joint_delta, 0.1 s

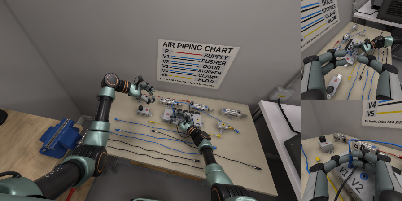R joints 15 0 51 106 -39 -29, 645 -94 68, 78 61 -15, 62 -79 3, 4, tips 0 -14 132, 12 6 132, -12 8 131. L joints 29 -1 84 56 -89 27, 610 37 266, 23 -83 -50, -96 -26 0, 22, tips 0 20 129, 12 -19 131, -12 -19 131. Torso joints 810. Base. Camera 133 8 769, 66 7 -75, 10 -100 0

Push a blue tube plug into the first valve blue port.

R505501483513496485496t500521485i500484490m500485490 L500500499500500500501t500500500i500500500m500500500 B500500500
